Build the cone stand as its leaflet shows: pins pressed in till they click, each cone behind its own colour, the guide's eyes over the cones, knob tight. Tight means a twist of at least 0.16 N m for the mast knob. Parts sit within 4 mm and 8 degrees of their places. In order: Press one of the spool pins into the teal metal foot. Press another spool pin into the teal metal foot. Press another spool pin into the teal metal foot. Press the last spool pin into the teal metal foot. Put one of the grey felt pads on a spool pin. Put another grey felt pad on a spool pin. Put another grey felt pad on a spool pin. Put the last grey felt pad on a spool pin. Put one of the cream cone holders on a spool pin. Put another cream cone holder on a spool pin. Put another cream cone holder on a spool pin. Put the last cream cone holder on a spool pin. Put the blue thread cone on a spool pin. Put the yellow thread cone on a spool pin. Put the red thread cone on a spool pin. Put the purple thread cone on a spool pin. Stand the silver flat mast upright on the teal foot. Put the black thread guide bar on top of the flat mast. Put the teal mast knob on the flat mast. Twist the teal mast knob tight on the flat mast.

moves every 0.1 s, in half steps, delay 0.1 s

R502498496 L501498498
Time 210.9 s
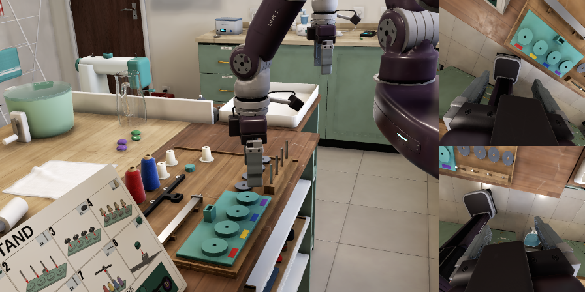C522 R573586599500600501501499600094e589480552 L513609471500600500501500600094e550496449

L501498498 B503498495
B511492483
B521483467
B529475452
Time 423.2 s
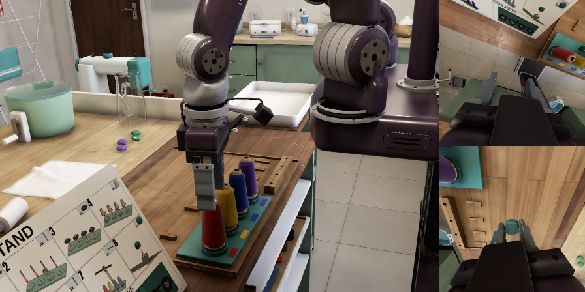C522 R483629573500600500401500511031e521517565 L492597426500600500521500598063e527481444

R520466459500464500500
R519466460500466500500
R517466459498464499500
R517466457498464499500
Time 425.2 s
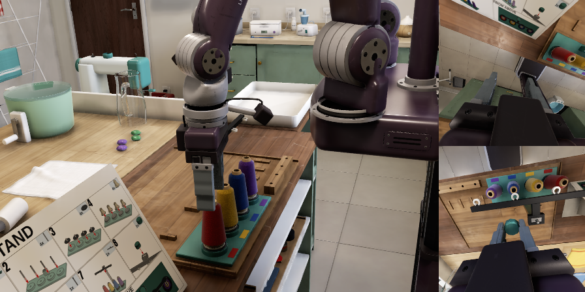C522 R494594524500600500469500405031e540488536 L492597426500600500521500598063e527481444

R504470454500466500500
R503478461498468499500
R504486468498474499500
R504500480500484500500
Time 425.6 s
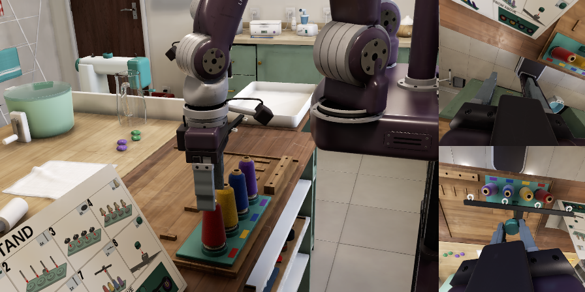C522 R494589515500600500494500400031e543486532 L492597426500600500521500598063e527481444

R502512492500492500500
R503514499
R504510502
hold
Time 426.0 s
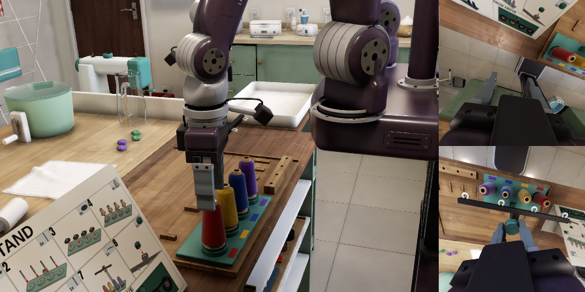C522 R494591513501600500500500400031e542487530 L492597426500600500521500598063e527481444

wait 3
R502498501
hold
hold
R490502501
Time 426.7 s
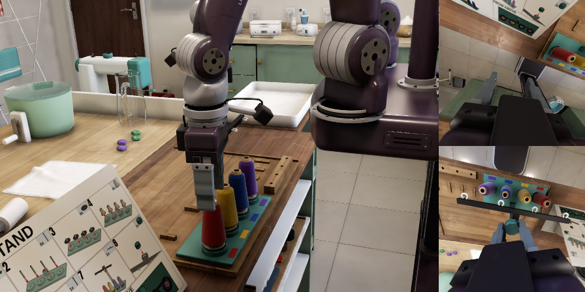C522 R494591513500600500500500400031e541487530 L492597426500600500521500598063e527481444

R477504501
R476504503499500502500
R480504503
hold
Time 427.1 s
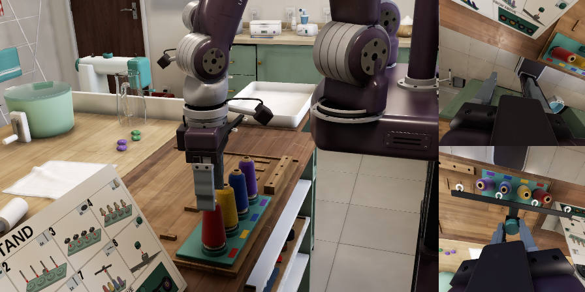C522 R489592513500600500500500400031e539490530 L492597426500600500521500598063e527481444

R502502501
R506504501
R506504501
R504504500
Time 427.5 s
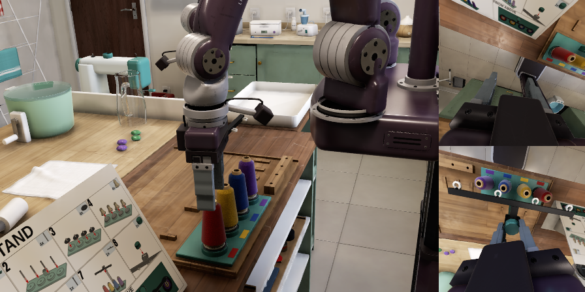C522 R489593513500600500500500400031e538491529 L492597426500600500521500598063e527481444

R502506501
R502508501
R504510502
hold
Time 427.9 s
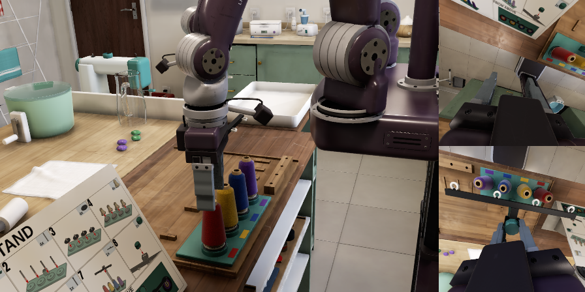C522 R489595513500600500500500400031e537492529 L492597426500600500521500598063e527481444

hold
hold
hold
R504502502500544500504
R504502502500590500500
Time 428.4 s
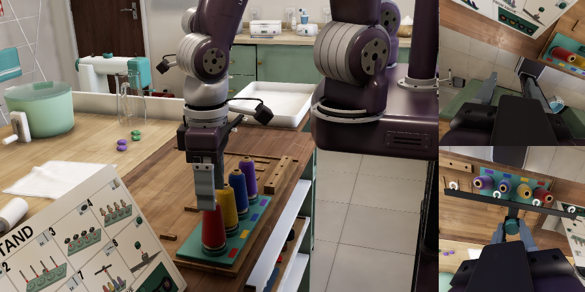C522 R489595513499600500500500400031e537492529 L492597426500600500521500598063e527481444

R504502502500606500500
R504502502500606500500
R504502502500606500500
R504502502502608501500
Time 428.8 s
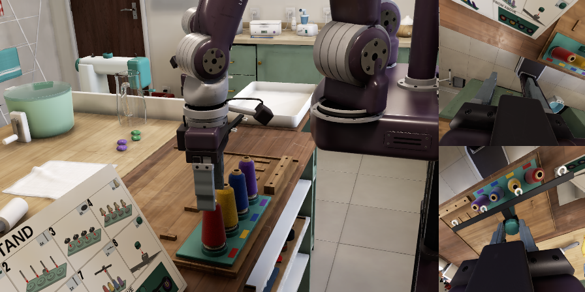C522 R489595513499600500433499426031e537492529 L492597426500600500521500598063e527481444

R504502502503608499500
R504502502501608498500
R504502502500606500500
R505502503501608498500
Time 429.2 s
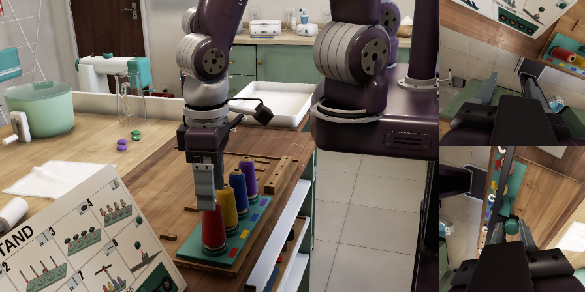C522 R488595513499600500400499499031e537492529 L492597426500600500521500598063e527481444

R505502503501608498500
R504502502501606498500
R504502500500608500500
R504502500500608500500
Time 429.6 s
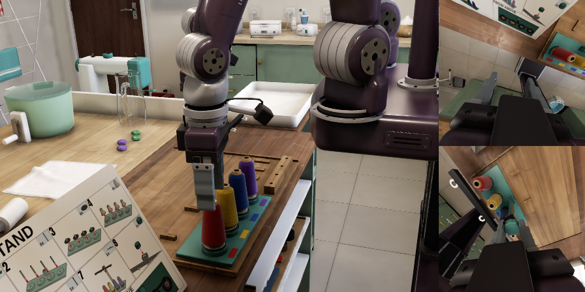C522 R488595513500600500431499572031e537492529 L492597426500600500521500598063e527481444

R505502503500608500500
R505502503500606500500
R504502502501608498500
R504502502501608498500
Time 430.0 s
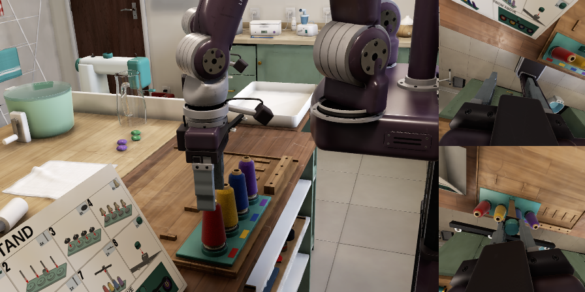C522 R489595513499600500505500600031e537492529 L492597426500600500521500598063e527481444

R504502502502608501500
R504502502502608501500
R505502503500608500500
R505502503501608498500
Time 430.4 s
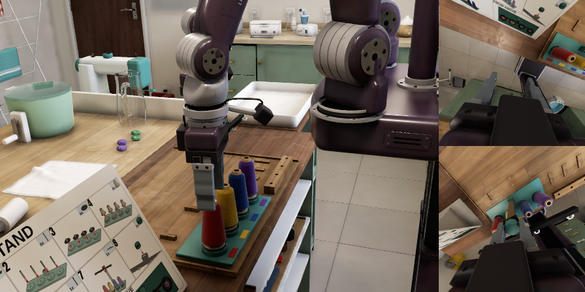C522 R488595512500600500576500565031e537492529 L492597426500600500521500598063e527481444

R505502503501608498500
R505502503503608499500
R505502503503608499500
R506500501501606498500
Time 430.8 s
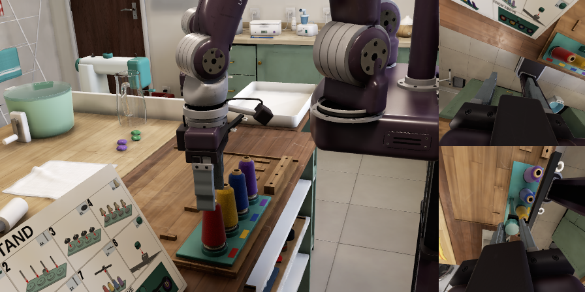C522 R488595513500600500599500489031e537492529 L492597426500600500521500598063e527481444

R506500501500608500500
R505500503500600500500
R504500502501562498500
R504500502501520498500
